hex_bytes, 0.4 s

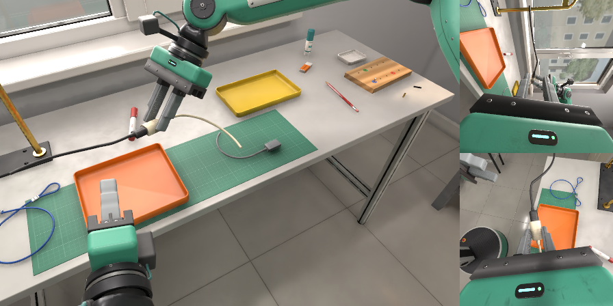R -137 366 440, -46 75 -48, -77 -6 64, 23. L -168 348 254, -33 5 94, 17 -98 11, 28. Camera 588, 0 72 70, 100 1 0

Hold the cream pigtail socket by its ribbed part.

5FB86672A9EF7F455BFFF85A7FF7A1800801800BF6
